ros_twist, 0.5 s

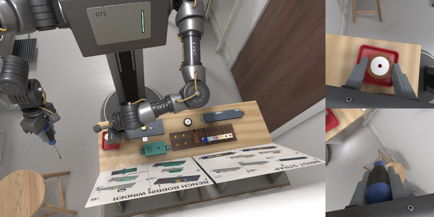R 421 -337 242, 34 -7 -94, 84 -43 34, 29. L 407 -148 64, -7 -42 -91, -99 17 0, 43. Base. Camera 753 -26 1002, -41 15 -90, 24 97 5

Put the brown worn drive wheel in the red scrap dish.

right_twist: {linear: {x: 0.000, y: 0.000, z: 0.000}, angular: {x: 0.00, y: 0.00, z: 0.00}}
right_gripper: {position: 0.001}
left_twist: {linear: {x: 0.003, y: -0.001, z: -0.035}, angular: {x: 0.00, y: 0.00, z: 0.00}}
left_gripper: {position: 0.033}
cmd_vel: {linear: {x: 0.000, y: 0.000}, angular: {z: 0.000}}
